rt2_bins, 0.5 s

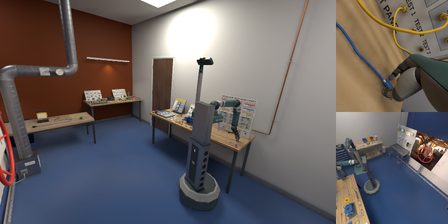R 564 -64 798, 6 -30 -95, 96 27 -2, 13, tips 15 27 124, 15 67 125, 6 43 74. Base. Camera -1212 -1176 1711, 46 84 -28, 88 -47 5

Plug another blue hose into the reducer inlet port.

0 128 128 126 127 128 127 236 128 132 128 128 124 128 128 128 128 128 128 128
